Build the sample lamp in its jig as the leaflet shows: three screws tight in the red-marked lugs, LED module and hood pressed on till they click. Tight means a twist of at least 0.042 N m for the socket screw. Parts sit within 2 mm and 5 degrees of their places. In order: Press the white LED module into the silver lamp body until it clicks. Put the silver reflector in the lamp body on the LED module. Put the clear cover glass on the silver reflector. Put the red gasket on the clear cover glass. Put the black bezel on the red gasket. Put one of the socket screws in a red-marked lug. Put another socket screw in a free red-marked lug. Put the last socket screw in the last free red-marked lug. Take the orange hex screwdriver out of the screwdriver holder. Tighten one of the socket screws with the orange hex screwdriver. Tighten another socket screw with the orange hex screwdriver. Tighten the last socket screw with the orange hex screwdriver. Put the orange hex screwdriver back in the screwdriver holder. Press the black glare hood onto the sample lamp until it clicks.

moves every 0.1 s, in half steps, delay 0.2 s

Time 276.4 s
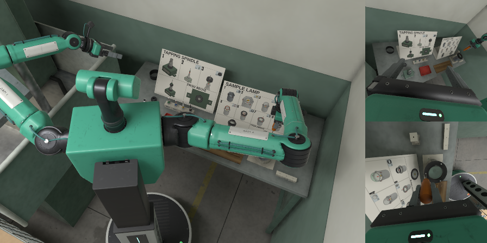C554 R610800464500600500479500402025e588718377 L412736526575559530554473420110e297691452

R498496499499392502500
R498496499499392502500e502510501
R498498499500392500500
R498498499502392501500e501508498
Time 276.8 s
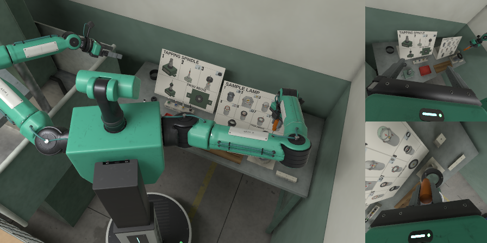C554 R610800464500600500557500418025e588719377 L412736526575559530554473420110e297691451

R496498498499390502500
R496496498499390502500e502506505
R496496498499392502500
R498498499499392502500e501508498
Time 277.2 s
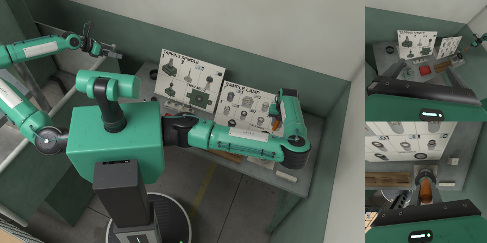C554 R610800464500600500599500486025e588720377 L412736526575559530554473420110e297691451

R496498498500392500500
R497498497500392500500e501504503
R497496497499392502500
R497496497499392502500e501508498
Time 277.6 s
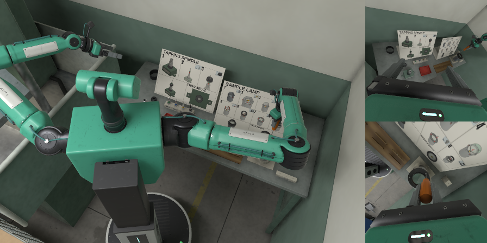C554 R610800464500600500577500563025e588721377 L412736526575559530554473420110e297691451

R497498497499390502500
R497498497499392502500e501504503
R497498497500392500500
R497496497500392500500e501506503
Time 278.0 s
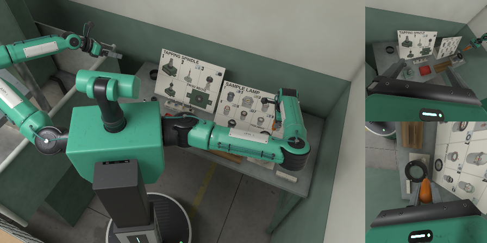C554 R609800464500600500506500600025e588722376 L412736526575559530554473420110e297691452

R499496497500398500500
R499496497500436500500
R499498497500478500500
hold
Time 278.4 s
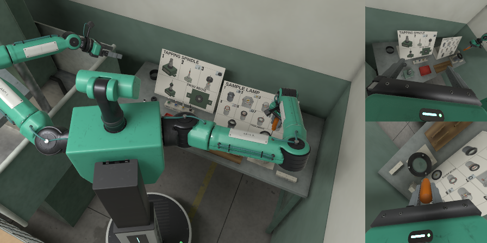C554 R609800464500600500433500574025e588723376 L412736526575559530554473420110e297691451

R497498497500500500500
R497498497
R497504497500508500500
R499510497500524500500e503508508
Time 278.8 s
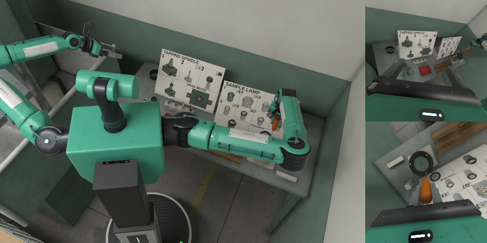C554 R609800464500600500426500567025e588722376 L412736526575559530554473420110e297691451

R499506497501558498500e502506505
R498500499501590498500
R500502500503606499500e501500503
R500500500503608499500
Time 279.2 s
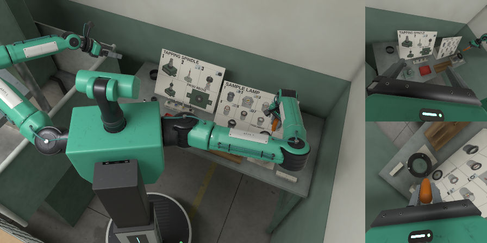C554 R609802464500600500450500587025e589723376 L412736526575559530554473420110e297691452

R499498502501608498500
R499498502501610498500e501500503
R498498499502610496500
R496498498503604497500
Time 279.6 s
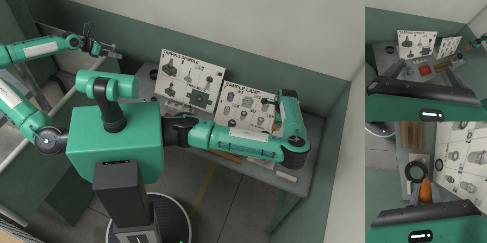C554 R609802464499600499529501596025e589722377 L412736526575559530554473420110e297691452

R499498497500486500500e501502503
hold
hold
hold
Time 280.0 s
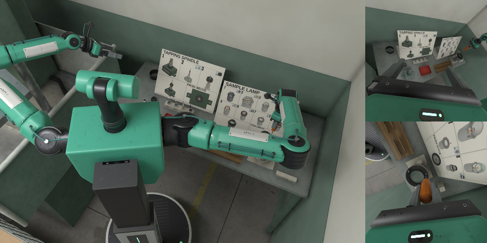C554 R609802464499600499553501585025e589722377 L412736526575559530554473420110e297691452

hold
R499488497
R499480497500496500500
R496480498500478500500
R495486496500456500500 L497500497
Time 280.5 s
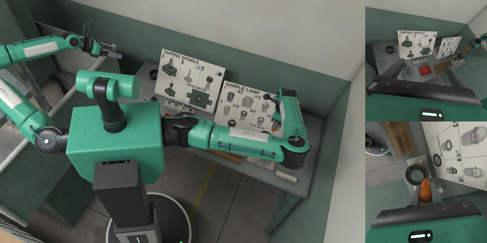C554 R610801464499600499552501585025e589722377 L412736526575559530554473420110e297691451

R489490489500434500500e497502490
R484492481501420503500e494504482
R479496476501414503500e492500477
R476498473499414502500e491500475
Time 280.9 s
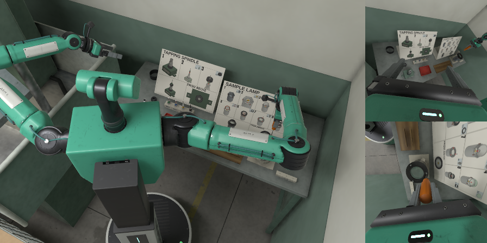C554 R609798464500600499523501597025e588722376 L412736526575559530554473420110e297691452

R476498473500412500500e490498477
R476498475500412500500e490498477
R475496477499416502500e490496477
R477496477499422502500e492498484
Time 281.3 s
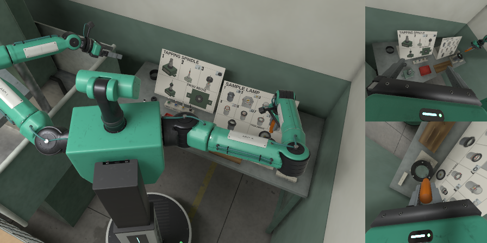C554 R604798458500600500458500591025e586721370 L412736526575559530554473420110e297691452

R484498481500438500500e493498486
R486498486502456501500e495500491
R493498491500476500500
R497498497500492500500
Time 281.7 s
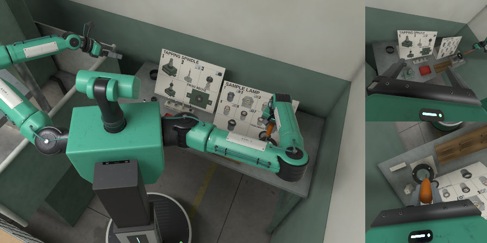C554 R600798454500600500416500554025e584721365 L412736526575559530554473420110e297691452

hold
hold
R497496497
hold
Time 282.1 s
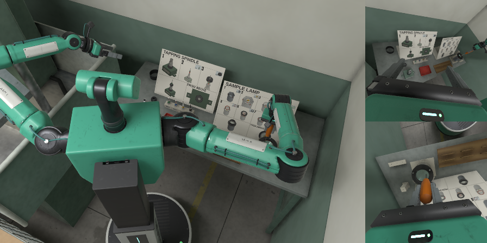C554 R599798453500600500410500544025e583721364 L412736526575559530554473420110e297691452

hold
hold
hold
R486498497
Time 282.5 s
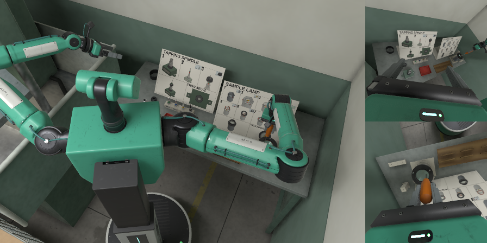C554 R599798453500600500410500544025e583721364 L412736526575559530554473420110e297691452

R474500494
R473502493
R476504495
R486504497
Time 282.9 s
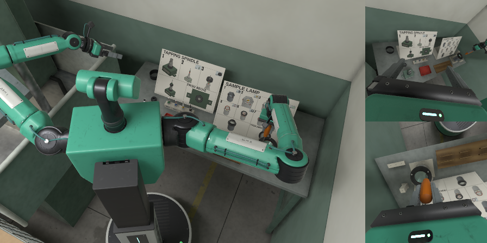C554 R596799453500600500410500544025e583720364 L412736526575559530554473420110e297691452

R494506498
R498506499500508500500
R498506499500524500500e503506503
R496502498500556500500
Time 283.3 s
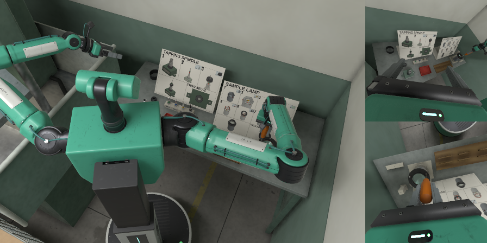C554 R594800453500600500411500545025e583720364 L412736526575559530554473420110e297691452

R496502498503586499500e501504503
R496502498503602499500
R498502499502604501500e501502503
R499502497500604500500
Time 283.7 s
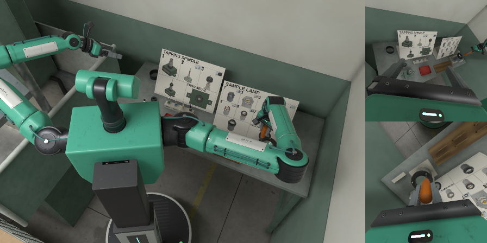C554 R594801453500600500443500582025e583720364 L412736526575559530554473420110e297691452

R499498497500604500500e501502503
R500498496501604498500
R500498496501604498500e501500503
R502500496500602500500
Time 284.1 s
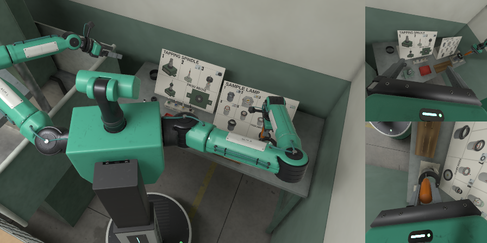C554 R594801453500600500518500598025e583720364 L412736526575559530554473420110e297691452

R503500497500602500500e502502501
R502500496499604497500
R501500498499604497500e503500508
R501500498499604497500
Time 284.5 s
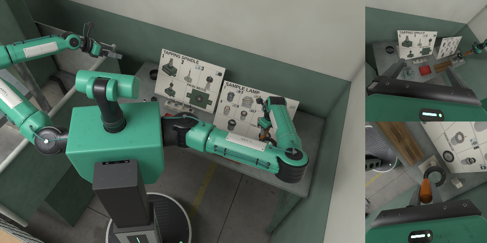C554 R594801453499600501582500557025e583720364 L412736526575559530554473420110e297691452

R501500498501604498500e502500505
R499500497501604498500
R497498497501602498500e500500500
R497498497501604498500
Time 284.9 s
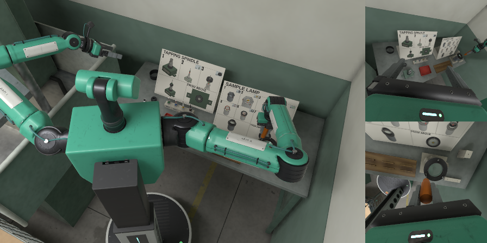C554 R594801453500600500598500482025e583720364 L412736526575559530554473420110e297691452

R497498497500604500500e501500503
R496498494500602500500
R496498494500604500500e500498500
R498500495500606500500
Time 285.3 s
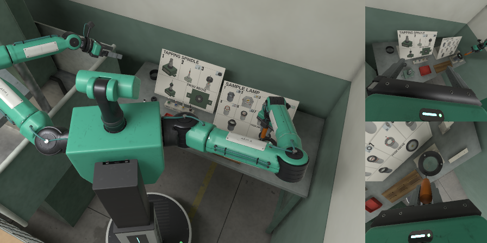C554 R594801453500600500557500418025e583719364 L412736526575559530554473420110e297691452

R498500495500604500500e502500505
R498500495500602500500
R499500497499604502500e503504503
R499500497499604502500
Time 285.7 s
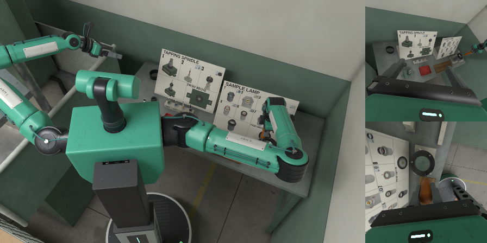C554 R594801452501600501481501402025e583719364 L412736526575559530554473420110e297691452

R497500497498604499500e503498508
R494500498498602499500
R496498498500596500500e502502501
R497498497500560500500
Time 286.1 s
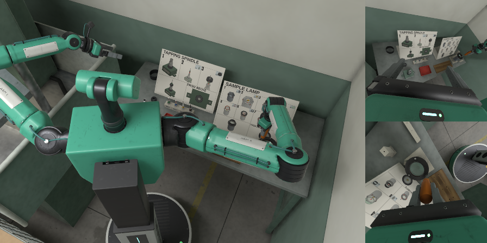C554 R594801452500600501417501444025e583719364 L412736526575559530554473420110e297691452

hold
hold
hold
R499494497499492502500
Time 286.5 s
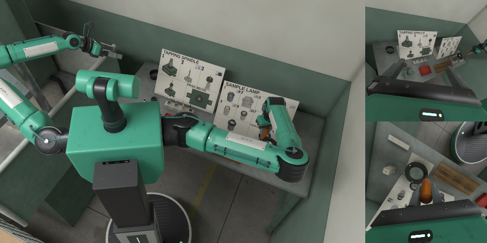C554 R594801452500600501403501477025e583719364 L412736526575559530554473420110e297691452

R498490499499478502500
R498490499500442500500e501502503
R501494498500408500500e501502503
R501496498500394500500e501502503
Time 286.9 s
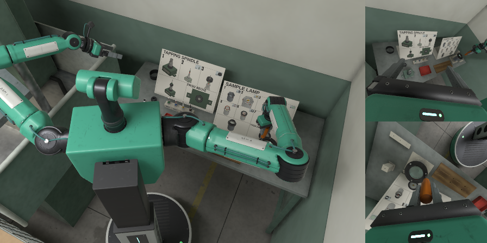C554 R594800453500600500407500464025e583718364 L412736526575559530554473420110e297691452

R501498498500394500500e502504505
R499498497500392500500
R499498497500390500500e501502503
R498496499500390500500e502508501
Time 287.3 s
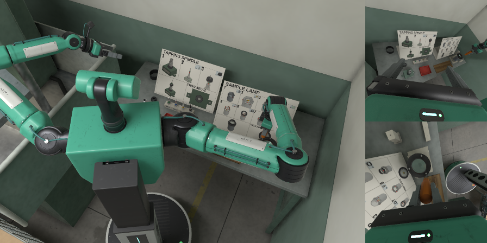C554 R594800453500600500459500409025e583719364 L412736526575559530554473420110e297691452

R498496499500392500500
R498498499500392500500e502502505
R498498499500390500500
R498498499500392500500e501506498
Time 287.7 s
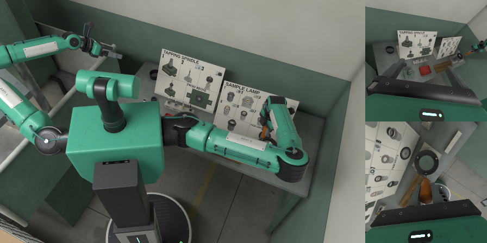C554 R595800453500600500540500408025e583719364 L412736526575559530554473420110e297691452

R499498497500392500500
R499496497499390502500e502504505
R496496498499392502500
R496498498500392500500e501504503
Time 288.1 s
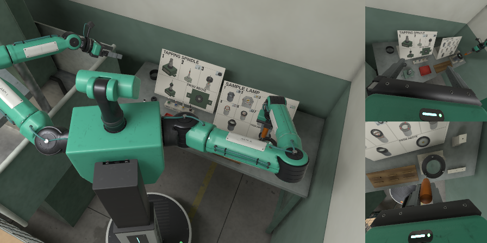C554 R595800453500600500594500467025e583720364 L412736526575559530554473420110e297691452

R496498498500390500500
R496496498500390500500e501506498
R497496497500392500500
R497498497499392502500e502504505
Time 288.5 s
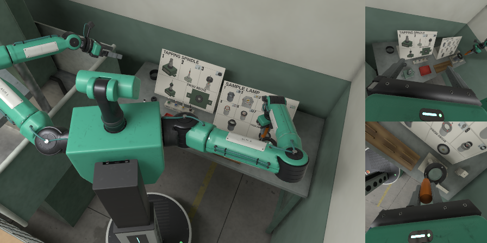C554 R594800453500600500588500547025e583720364 L412736526575559530554473420110e297691452

R496498498499392502500
R496498498500392500500e501504503
R497498497500392500500
R497496497500392500500e501506503
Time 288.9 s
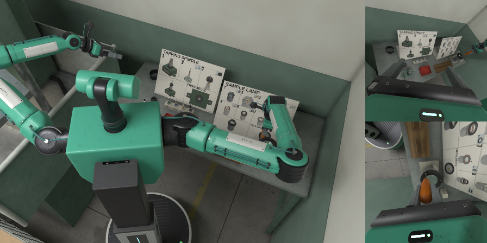C554 R594800453500600500525500597025e583720364 L412736526575559530554473420110e297691452

R498496495500390500500
R498498495500392500500e500502500
R499498497498398499500
R498498499498436499500
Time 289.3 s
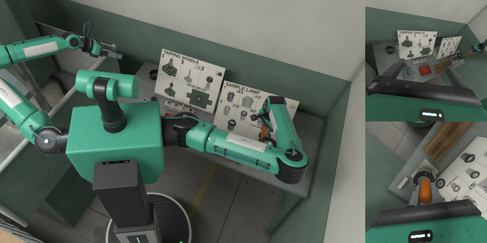C554 R594800453500600501446499584025e583721363 L412736526575559530554473420110e297691452

hold
Re501508498
R497496497500500500500
hold
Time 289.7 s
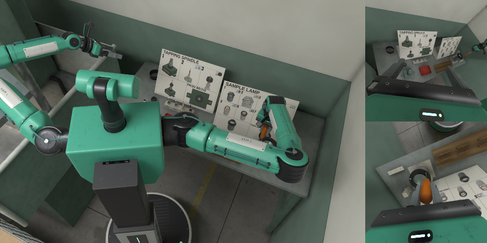C554 R594800453500600500419500558025e583720364 L412736526575559530554473420110e297691452

R499498497
R499504497500508500500
R499508497500524500500
R499504497502558501500
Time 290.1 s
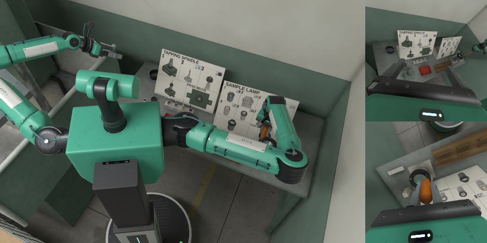C554 R594800453500600500419500559025e583721364 L412736526575559530554473420110e297691452

R499500497503590499500e500504500
R498500499501604498500
R500500500501608498500e502502505 L499498497
R500500500503610499500
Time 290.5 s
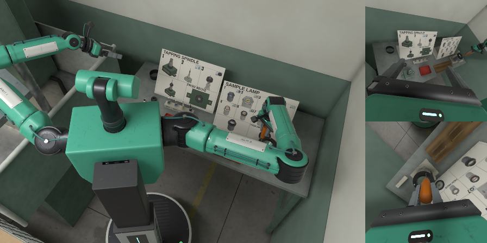C554 R594801453500600500458500591025e583721364 L412736526575559530554473420110e297691452

R501500498503610499500e500502500
R501500498503608499500
R501500498501610498500e501502498
R501500498501608498500
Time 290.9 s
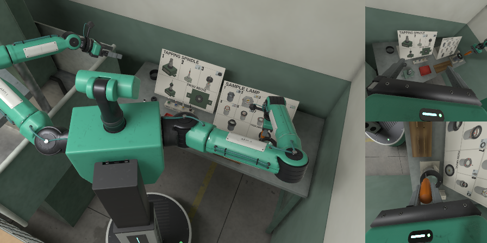C554 R594801453500600500538500593025e583721364 L412736526575559530554473420110e297691452

R501500498501608498500e501500503
R501500498501610498500
R501500498501610498500e501502503
R500500496501610498500
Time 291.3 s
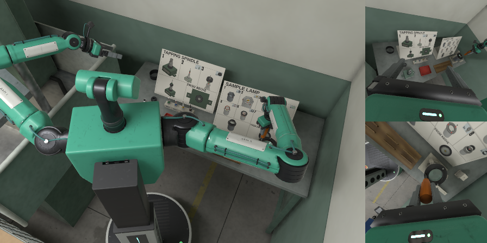C554 R594801453499600500593501536025e583721365 L412736526575559530554473420110e297691452

R500500496502610496500e499502497
R500500496501610498500
R500500496501608498500e501500503
R499500497501608498500
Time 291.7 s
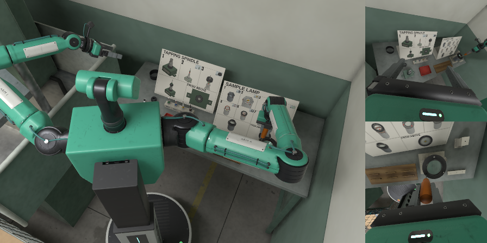C554 R594801453500600500589500455025e583721364 L412736526575559530554473420110e297691452

R499500497501608498500e501500503
R499500497501608498500
R500500496501608498500e500500500
R500500496501610498500
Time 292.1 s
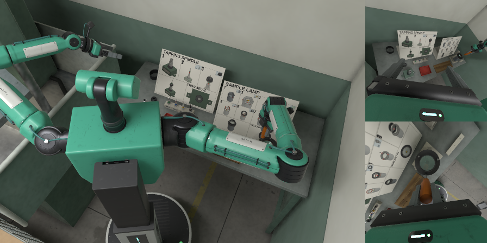C554 R594801453500600500528500404025e583720364 L412736526575559530554473420110e297691452

R499500497500610500500e502502505
R497500497500608500500
R497500497501608498500e501500503
R497500497501608498500
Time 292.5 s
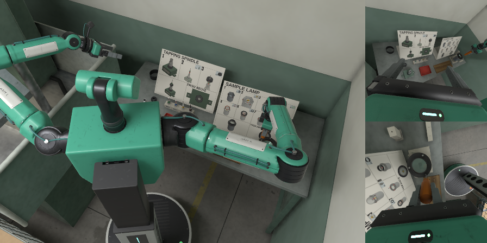C554 R594801453500600500448500415025e583720364 L412736526575559530554473420110e297691452

R496500498500602500500e502500505
R498500499500564500500
hold
hold
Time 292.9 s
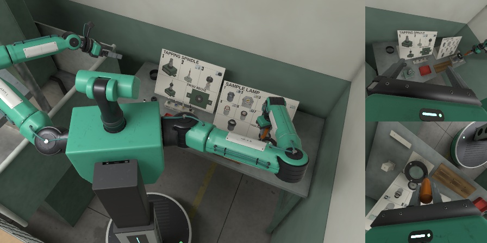C554 R594801453500600500404500474025e583720364 L412736526575559530554473420110e297691452

hold
hold
R499494497500490500500
R499490497500476500500
R499490497500442500500e500504496
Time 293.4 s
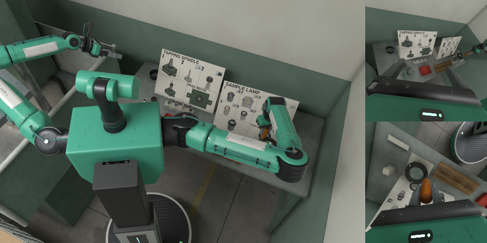C554 R594801453500600500403500477025e583720364 L412736526575559530554473420110e297691452

R497494497500408500500e500506496
R499496497500394500500
R499498497500392500500e501502503
R498498499500392500500
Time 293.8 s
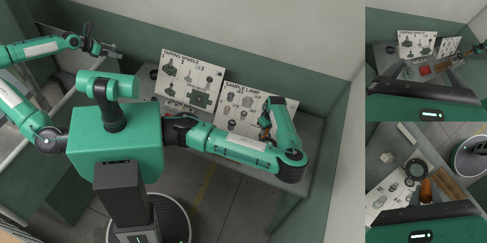C554 R594800452500600500420500439025e583720363 L412736526575559530554473420110e297691452

R500498500500392500500e502504501
R500496500500392500500
R499496497500392500500e501504503
R499498497500392500500
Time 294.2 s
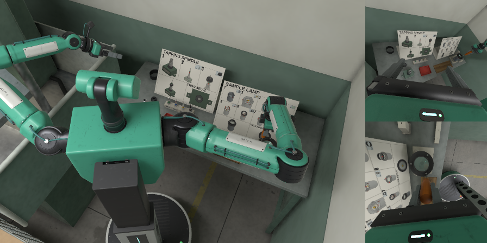C554 R595800453500600500490500400025e583720364 L412736526575559530554473420110e297691452

R498498499500392500500e502506505
R498498499500392500500
R496498498499392502500e502502505
R496496498499392502500e502506505
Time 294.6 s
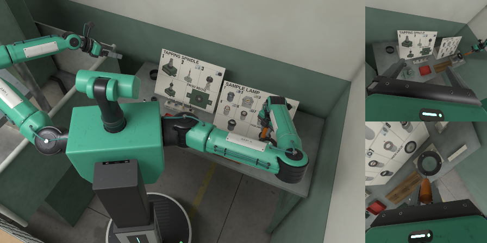C554 R595800453500600500566500425025e583720364 L412736526575559530554473420110e297691452

R498496499500392500500
R498498499500392500500e502502505
R496498498500390500500
R496496498500390500500e501502503
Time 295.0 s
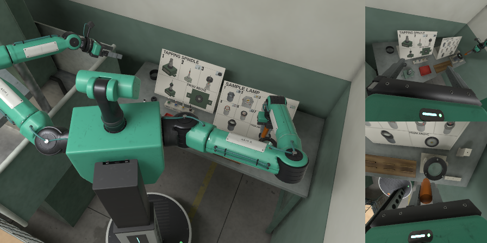C554 R595800453500600500600500497025e583721364 L412736526575559530554473420110e297691452

R497496497500392500500e501506503
R497498497499392502500
R497498497499392502500e501500503
R497498497500392500500e500506500
